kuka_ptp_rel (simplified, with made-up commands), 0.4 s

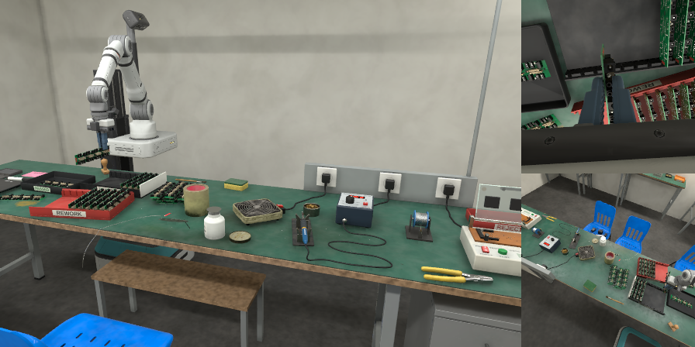R joints 72 28 101 -1 51 20, 222 -511 196, 0 -1 -100, 100 -3 0, 8. Torso joints 466. Base. Camera 1383 -1791 569, -31 90 -30, 95 32 0

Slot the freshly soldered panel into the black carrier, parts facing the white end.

PTP_REL {A1 -1.82, A2 -1.10, A3 2.46, A4 -0.05, A5 -1.31, A6 1.11}
GRIP(0.4)
